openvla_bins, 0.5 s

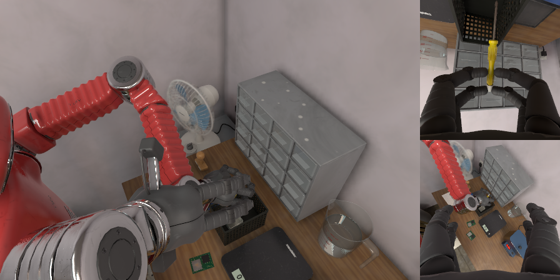R -19 84 422, 31 -3 95, 94 -11 -31, 126, tips 18 -74 147, 18 74 147, -18 74 147, -18 -74 147. L 94 124 788, 66 0 75, -63 -55 55, 8, tips 18 13 130, 18 -11 130, -18 -11 130, -18 10 130. Camera 855, -3 -68 -73

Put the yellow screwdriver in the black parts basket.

128 128 128 128 128 128 255 128 128 128 128 128 128 128 128 128 128 128 128 130 159 164 128 128 128 0 128 128 128 128 128 128 128 128 128 128 128 128
